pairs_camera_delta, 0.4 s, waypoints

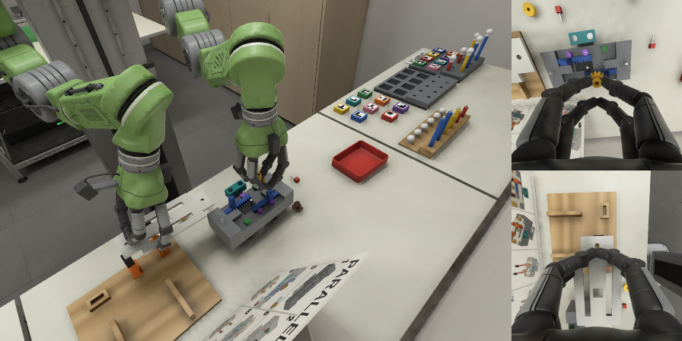R -211 114 527, -19 84 51, -66 -50 56, 0, tips 18 -6 144, 18 4 145, -18 46 147, -18 -44 146. L 15 17 593, 5 72 70, 84 -41 36, 10, tips 18 12 146, 18 -13 146, -18 -4 147, -18 7 147. Base. Camera 582, -6 -72 -69

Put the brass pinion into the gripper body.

R: position x=+0 y=+0 z=+0 thumb thumb_x=+0 thumb_y=+18 thumb_z=-11 index index_x=+0 index_y=-27 index_z=-17 middle middle_x=+0 middle_y=-36 middle_z=-7 ring ring_x=+0 ring_y=+36 ring_z=-8 | L: position x=-3 y=+2 z=-1 rotation rx=-0.2 ry=-0.1 rz=+0.2 grip=-10 thumb thumb_x=+0 thumb_y=-9 thumb_z=-4 index index_x=+0 index_y=+13 index_z=-5 middle middle_x=+0 middle_y=+14 middle_z=-7 ring ring_x=+0 ring_y=-15 ring_z=-6 | base forward=+0 left=+0 turn_left=+0.0
